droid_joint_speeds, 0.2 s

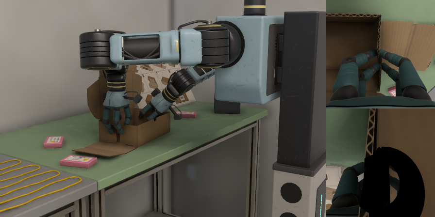R joints 73 45 -101 120 20 -69 -3, 511 -113 36, 71 6 -71, -10 99 -1, 8, tips 18 -13 128, 19 10 128, -19 9 129, -19 -13 129. L joints 88 34 -101 99 86 -79 -19, 468 109 49, 1 1 -100, -10 100 1, 0, tips 18 1 127, 19 -13 128, -19 -7 131, -19 7 130. Torso joints 735. Base. Camera -430 1225 417, 53 -82 -20, -84 -54 0

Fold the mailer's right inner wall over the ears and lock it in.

[0.06, 0.04, -0.12, 0.15, -0.06, -0.22, 0.26, 0.95, 0.000, 0.000, 0.000, 0.000, 0.000, 0.000, 0.000, 0.000, 0.000, 0.000, -0.008, 0.002, 0.00, -0.10, 0.01, -0.06, 0.00, -0.01, -0.16, 1.00, 0.000, 0.000, 0.000, 0.000, 0.000, 0.000, 0.000, 0.000, 0.000, 0.000, 0.000, 0.000, -0.002, 0.000, 0.000, 0.00]
